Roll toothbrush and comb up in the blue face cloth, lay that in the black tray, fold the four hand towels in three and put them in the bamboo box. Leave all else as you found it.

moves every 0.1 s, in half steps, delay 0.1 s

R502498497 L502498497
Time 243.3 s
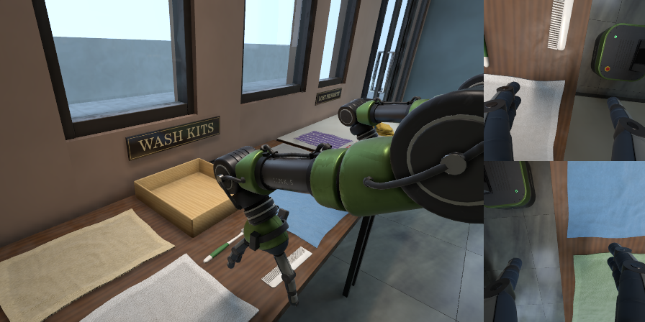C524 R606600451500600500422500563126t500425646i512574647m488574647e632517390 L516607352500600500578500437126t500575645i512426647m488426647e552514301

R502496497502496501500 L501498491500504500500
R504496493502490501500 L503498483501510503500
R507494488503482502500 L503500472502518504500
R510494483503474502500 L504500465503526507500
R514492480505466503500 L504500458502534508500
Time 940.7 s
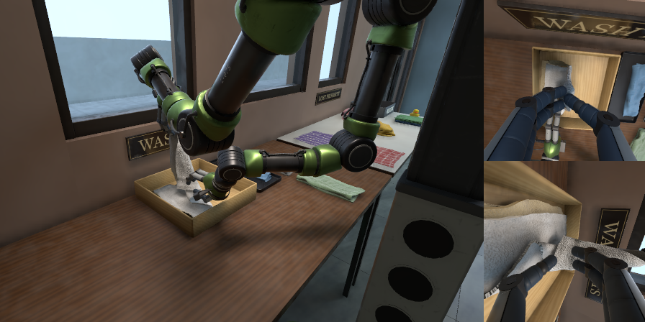C524 R465609446432539562459410512022t500480646i512519647m488519647e581563427 L443569471496600503565500576000t500508645i512495647m488495646e483541391

R503512507504488477500 L508520502
R503512507504486477500 L508520502
R503512507506486478500 L509518505
R502512504506486478500 L507518504
R501512503506486478500 L507518504
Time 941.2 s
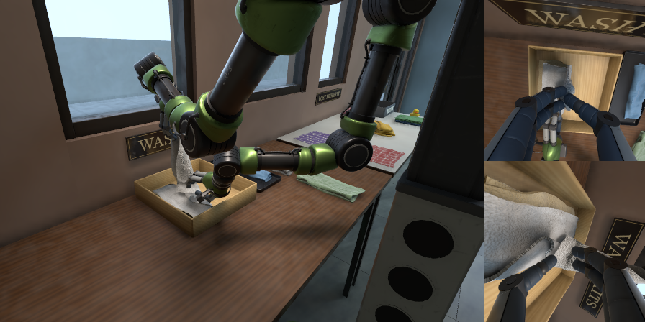C524 R465612448433548557443418503022t500480646i512519647m488519647e578563427 L444573472496600503565500576000t500508645i512495647m488495646e484542390

R501512503505486480500 L507518504
R502512504504486481500 L507516504
R503510502504490486500 L505512503
R502506501503492490500 L504508500
L503504499
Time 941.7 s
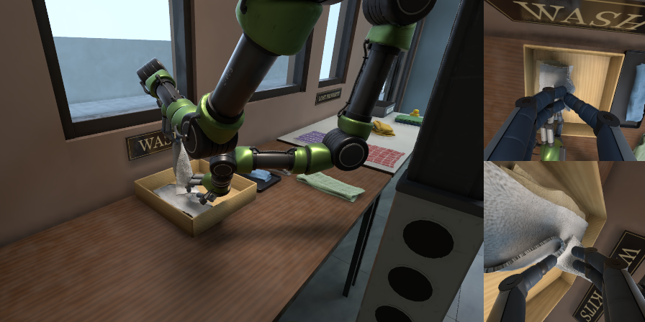C524 R465615448435555552434425495022t500480646i512519647m488519647e576562427 L445577473496600503565500576000t500508645i512495647m488495646e485543390

hold
hold
hold
L503498499
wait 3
R504494500498502499500t500499500i500501500m500501500 L502496497
R509490501496504500500 L500492496
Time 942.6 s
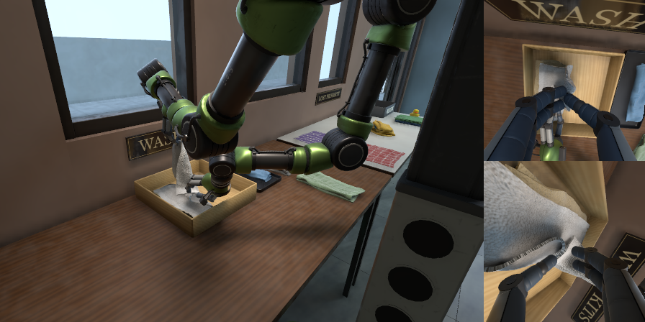C524 R465615448435555552433426494022t500480646i512519647m488519647e575562427 L445577473496600503565500576000t500508645i512495647m488495646e485543390

R513486501490506501500 L499490495503500499500
R516482500487508502500 L500488493
R518480501485510502500 L500486493503500499500
R520476502485510502500 L500484493503500499500
R521476503483512501500 L498482492
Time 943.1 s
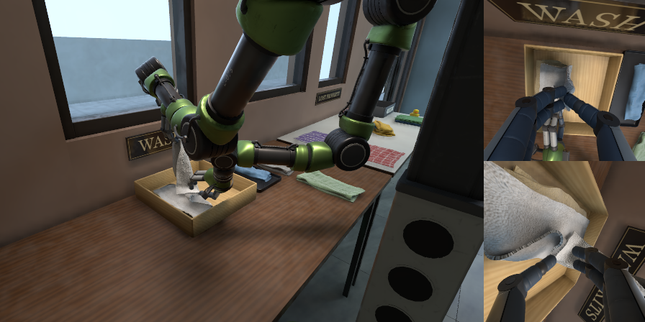C524 R468612449437559551433426504023t500479646i512520647m488520647e577563427 L445575472496600505565499576000t500508645i512495647m488495646e485543389

R524476503483512501500 L499482490504500500500
R525476505482516503500 L500482488
R530476508479520504500 L500482488504502500500
R533474511478526506500 L501480487505502503500
R537474515478532506500 L502478485505500503500
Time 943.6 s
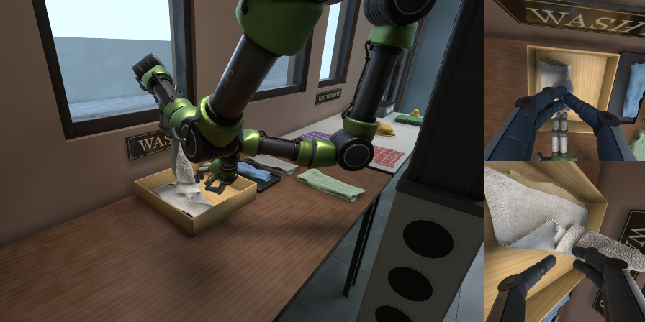C524 R474606450443566549437427525023t500479646i512520647m488520647e581563428 L444571470496600508566496575000t500508645i512495647m488495646e485544387

R541476517476536505500 L505478484504500505500
R542476520475538506500 L506478482504500505500
R542476520475538506500 L506480482506500506500
R543476521475538506500 L506480482507500504500
R542476520478538506500 L505478484507500504500
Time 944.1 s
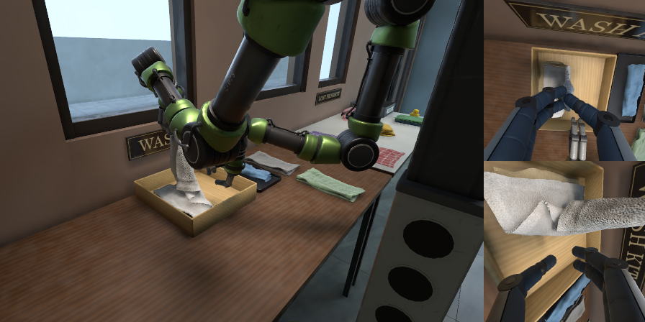C524 R483601455454573550452432554023t500479646i512520647m488520647e585563428 L445567467492599512566496575000t500508645i512495647m488495646e487547384

R543476521478538506500 L503478483505500503500
R543476521476538505500 L503478483505500503500
R543476521475536506500 L506480482506500506500
R542476520475538506500 L507480481506500506500
R540478519477538507500 L507480481506500506500
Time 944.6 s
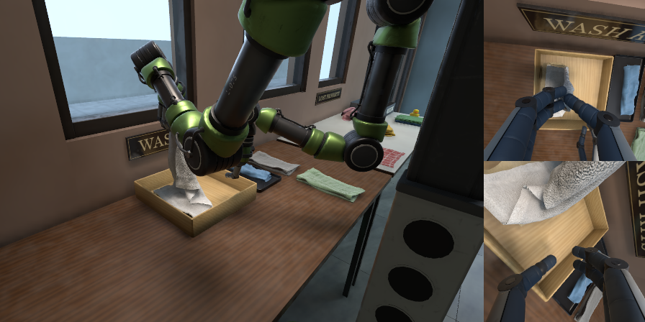C524 R493596460465580548473442577023t500479646i512520647m488520647e589563428 L445562463489598517566494575000t500507645i512495647m488495646e488549381

R538480518477538507500 L508482479507502504500
R536482517475538506500 L511486478506502506500
R533484515474538508500 L513488478504500505500
R533486515474540508500 L513488478504500505500
R533486515476540509500 L514488476504500505500
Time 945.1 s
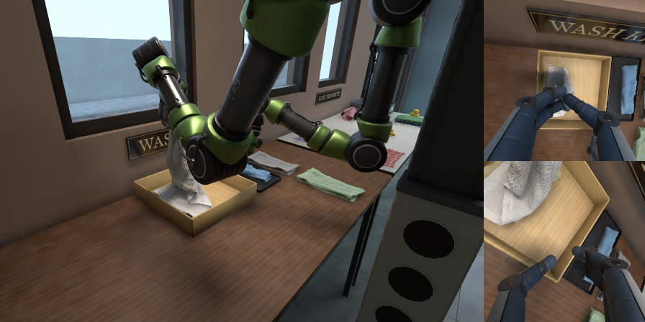C524 R501593464473587541501458591023t500479646i512520647m488520647e592563427 L447559459485597521566494575000t500507644i512495647m488495646e491552377

R533488515476540509500 L514490476506500506500
R531486514476540509500 L514488476506500506500
R531486514476540509500 L514490476506500506500
R533486515476538509500 L514488476506500506500
R533488515476538509500 L514490476506500506500
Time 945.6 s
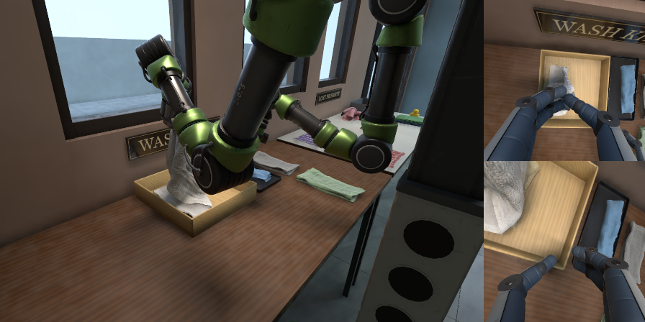C524 R507590466478592532529474592023t500479646i512520647m488520647e595563425 L450557455482595525567493574000t500507644i512495647m488495646e494554374

R533488515474540508500 L514490476506500506500
R531488514474540508500 L514490476504502505500
R530488513477536507500 L513490478504502505500
R526488511480532507500 L511490481504500505500
R522490511484526507500 L510492483
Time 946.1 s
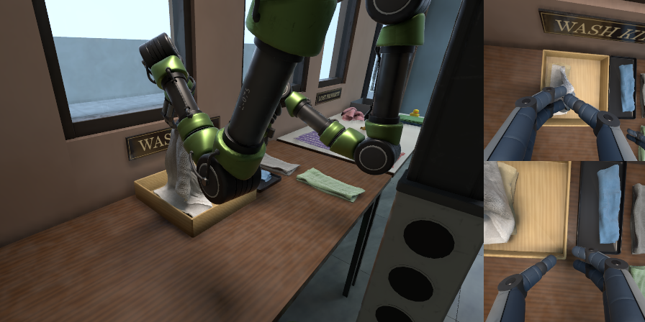C524 R514588470480596519557495582023t500479646i512520647m488520647e598563421 L452555449478593529567493574000t500507644i512495647m488495646e498557368

R516492507488520504500 L508494486502500504500
R511496504493512503500
L503498495
hold
hold
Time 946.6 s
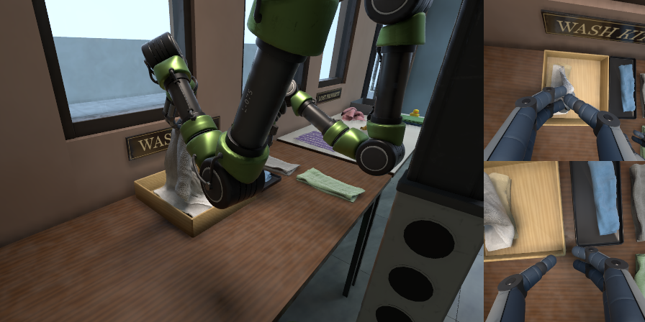C524 R516587471479597516565501576023t500479646i512520647m488520647e598563420 L453554448476592530567494574000t500507644i512495647m488495646e499558367

hold
hold
hold
hold
hold
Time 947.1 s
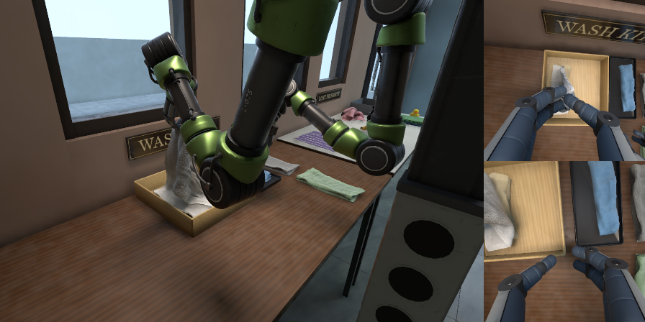C524 R516587471479597516565501576023t500479646i512520647m488520647e598563420 L453554448476592530567494574000t500507644i512495647m488495646e499558367

B500506500
B500518500
B500533500
L494500487503500499500 B500546500
L490500485 B500555500
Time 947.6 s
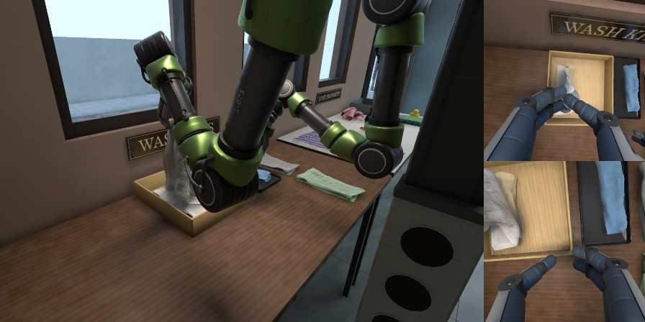C524 R511587465479597515565502576023t500479646i512520647m488520647e594563414 L448554442476593529568494574000t500507644i512495647m488495646e494558361

B500558500
B500557500
B500550500
B500539500
B500526501
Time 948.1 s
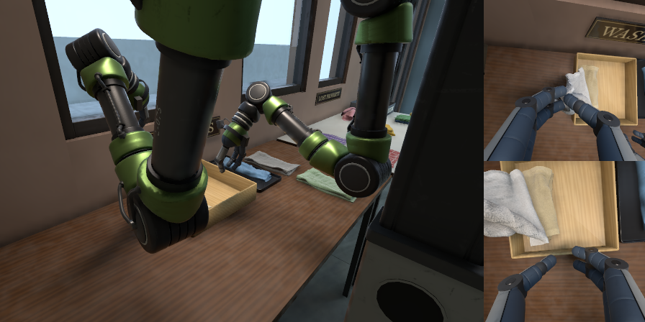C524 R491587440480597516565501576023t500479646i512520647m488520647e575563391 L428555417477592531567493573000t500507644i512495647m488495646e476558338

B500512501
hold
hold
hold
hold
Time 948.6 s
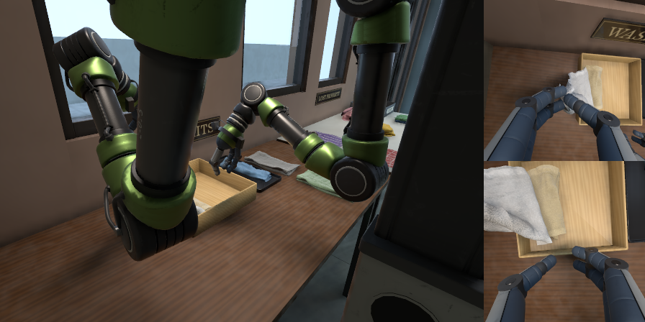C524 R489587438479597516565501576023t500479646i512520647m488520647e571563386 L426554415476592530567493574000t500507644i512495647m488495646e471558333

hold
B500500500
hold
hold
hold
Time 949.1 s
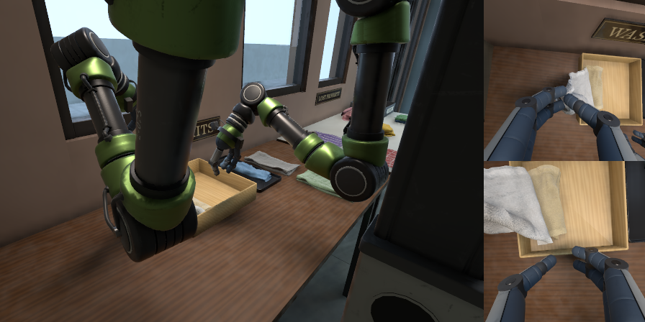C524 R488587437479597516564501576023t500479646i512520647m488520647e571563386 L425555414476592530567493574000t500507644i512495647m488495646e471558333

hold
hold
hold
hold
hold
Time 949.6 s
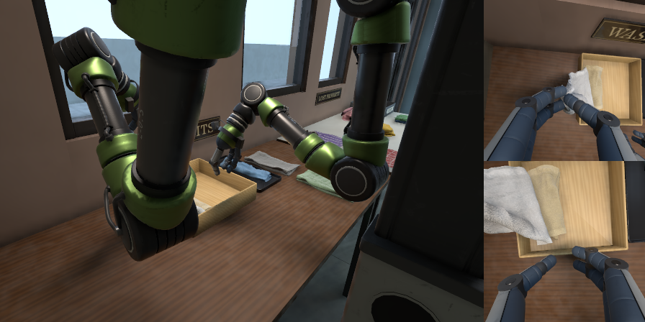C524 R489587437479597516565501576023t500479646i512520647m488520647e571563386 L426555414476592530567493574000t500507644i512495647m488495646e471558333

hold
hold
hold
hold
hold
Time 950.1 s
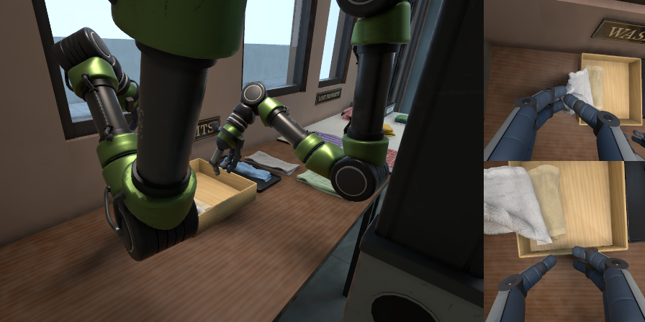C524 R489587437479597516565501576023t500479646i512520647m488520647e571563386 L426554414476592530567493574000t500507644i512495647m488495646e471558333

hold
hold
hold
hold
hold
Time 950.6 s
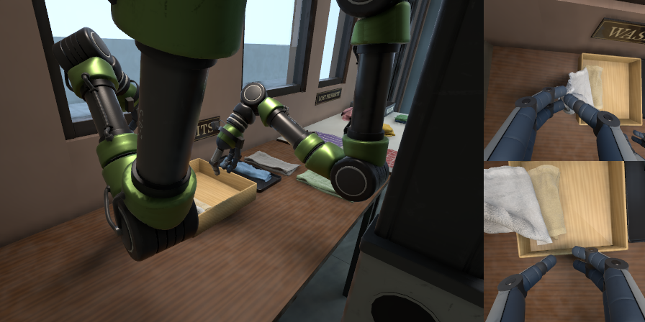C524 R489587437479597516565501576023t500479646i512520647m488520647e571563386 L426554414476592530567493574000t500507644i512495647m488495646e471558333

hold
hold
hold
hold
hold
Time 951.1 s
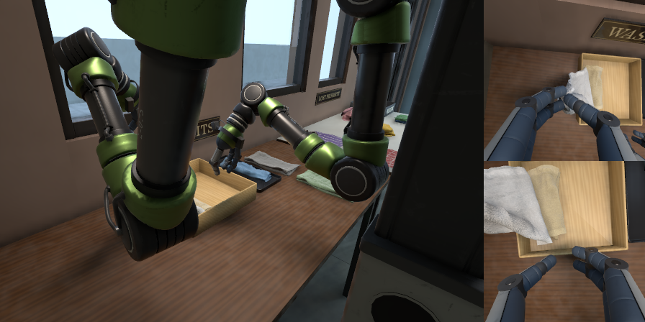C524 R489587437479597516565501576023t500479646i512520647m488520647e571563386 L426554414476592530567493574000t500507644i512495647m488495646e471558333

hold
hold
hold
hold
L503502488
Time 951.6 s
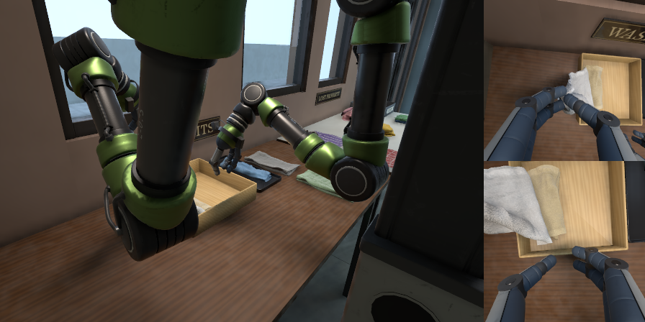C524 R489587437479597516565501576023t500479646i512520647m488520647e571563386 L426554414476592530567493574000t500507644i512495647m488495646e471558333

L505506475501500498500
L508512463
L509514454502502497500
L510518448
L510518443500502496500
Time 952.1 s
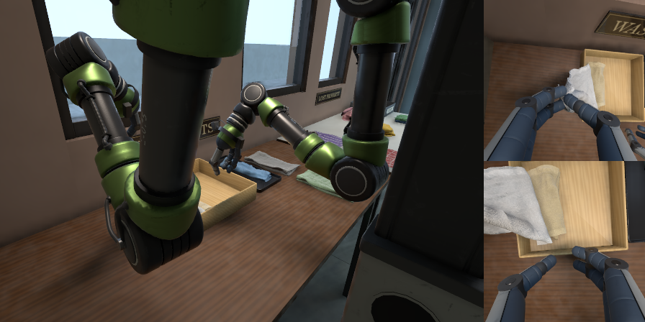C524 R489587437479597516565501576023t500479646i512520647m488520647e571563386 L427557407478592531568491573000t500507644i512495647m488495646e475560327

L511520439500500496500
L512522437500500496500
L512524437500502496500
L512526437500502496500
L512530440500502496500
